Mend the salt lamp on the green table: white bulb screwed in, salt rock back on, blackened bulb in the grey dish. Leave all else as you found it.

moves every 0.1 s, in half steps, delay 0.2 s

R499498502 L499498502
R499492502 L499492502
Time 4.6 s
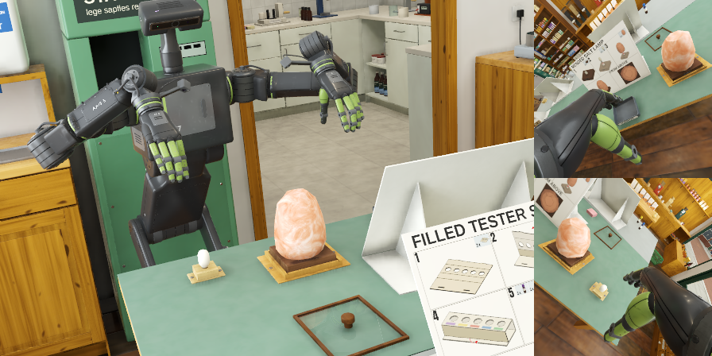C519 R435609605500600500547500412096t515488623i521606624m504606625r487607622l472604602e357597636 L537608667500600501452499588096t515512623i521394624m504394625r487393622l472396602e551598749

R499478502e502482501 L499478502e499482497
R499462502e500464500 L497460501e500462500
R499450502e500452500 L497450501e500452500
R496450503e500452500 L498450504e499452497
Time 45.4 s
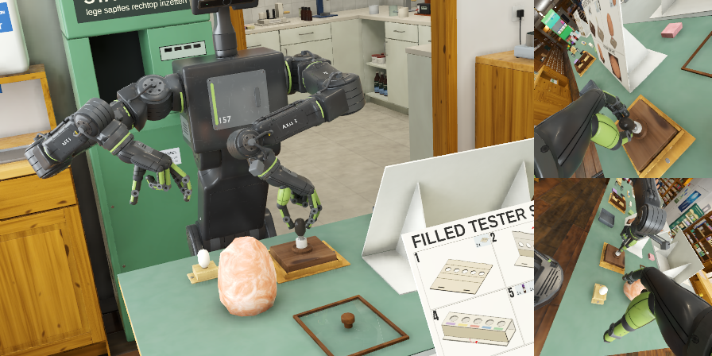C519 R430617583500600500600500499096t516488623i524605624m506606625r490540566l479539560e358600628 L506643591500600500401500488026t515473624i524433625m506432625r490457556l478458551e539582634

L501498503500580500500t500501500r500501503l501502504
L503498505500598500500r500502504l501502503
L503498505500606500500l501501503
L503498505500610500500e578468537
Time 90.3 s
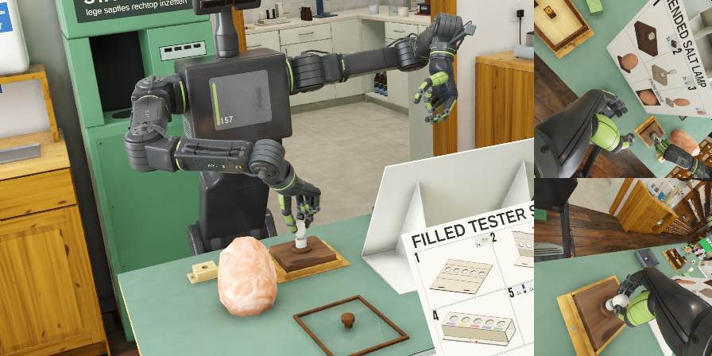C519 R504645590500600500560500580018t516532623i523564625m506565625r490540561l479540555e424593599 L587595631425545452446416507040t515481624i523426625m507426625r490460566l479461560e599577728

R497498501500538500500
R497498503500554500500i499491497r500501498l500501498e451488497
R497498503500566500500
R497498503499572502500r500501498
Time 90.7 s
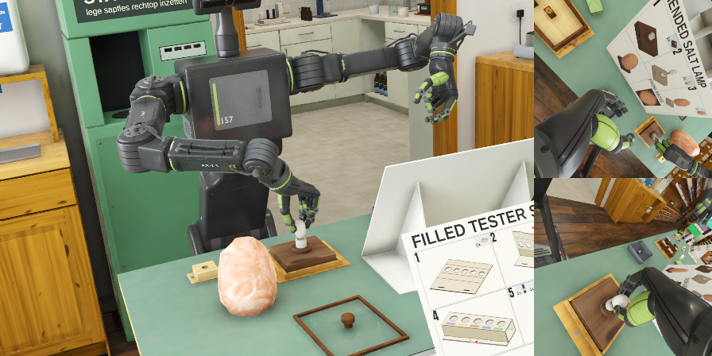C519 R504645591500600500579500561018t516531623i523564625m506565625r490541558l478540553e416592598 L587595631425545452446416507040t515481624i523426625m507426625r490460566l479461560e599577728

R497498503500576500500t502523492i498490497m500489495l500501499
R497498503500574500500r500501499
R496498505500572500500t502526489i498488496m500487494r499501499
R498498506502570501500t503529487i498486495m500485493e489490501
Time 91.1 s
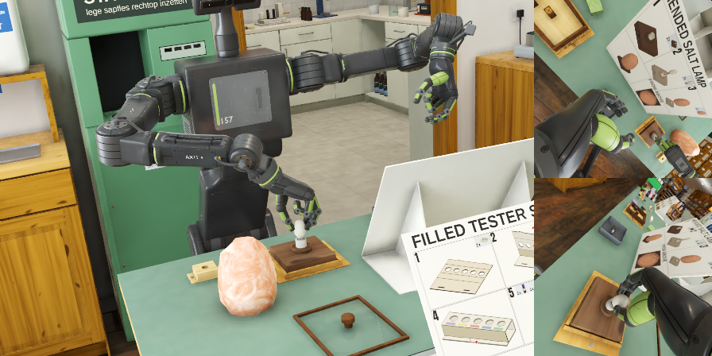C519 R504645591500600500599500511017t516532624i523564625m506565625r490542556l478541551e406587599 L587595631425545452446416507040t515481624i523426625m507426625r490460566l479461560e599577728

R498498506502572501500
R499498504500574500500
R499498504500576500500
R499498504502578501500
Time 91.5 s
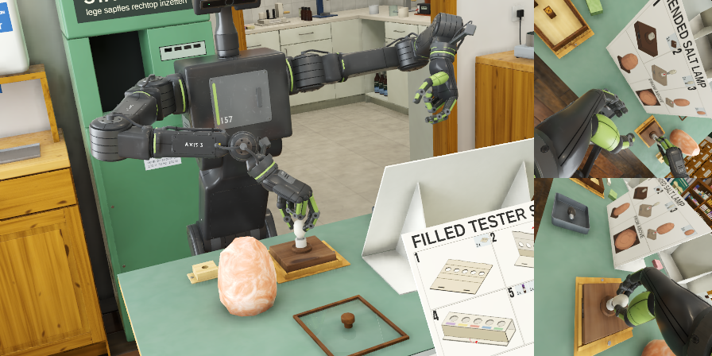C519 R504645591500600500591500459017t515532623i524564625m506565624r489543556l478542551e406586599 L587595631425545452446416507040t515481624i523426625m507426625r490460566l479461560e599577728

R499498504502578501500
R499498504499578502500
R499498502499578502500
R499498502501578503500e577506503
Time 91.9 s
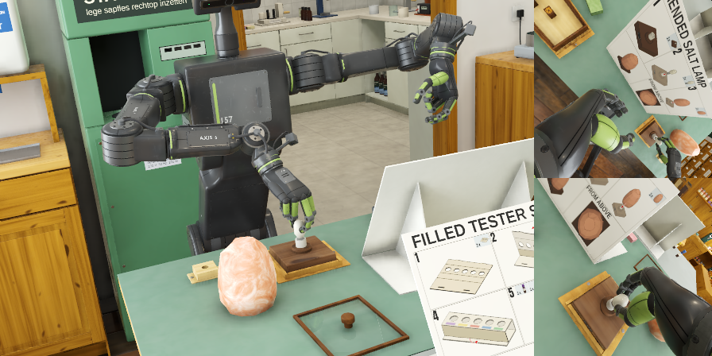C519 R504645591501600500555499416017t515532623i524564625m506565625r489543556l478542551e414590598 L587595631425545452446416507040t515481624i523426625m507426625r490460566l479461560e599577728

R499498502501578503500e576498505
R499498502501578503500
R497498503501568503500t507528488m499483493e565508512
R496498505501548503500
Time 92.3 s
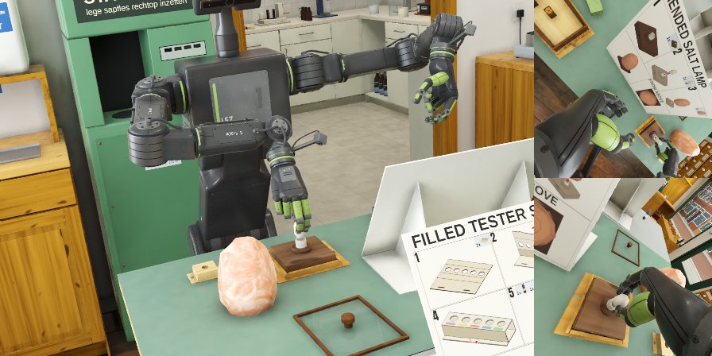C519 R505645591501600499501499400017t511533623i524563624m507566625r489543556l478542551e429591599 L587595631425545452446416507040t515481624i523426625m507426625r490460566l479461560e599577728

R494498505501534503500t510528488m498481492e534492506
R496498501500488500500e494496498
Rt514528488
hold
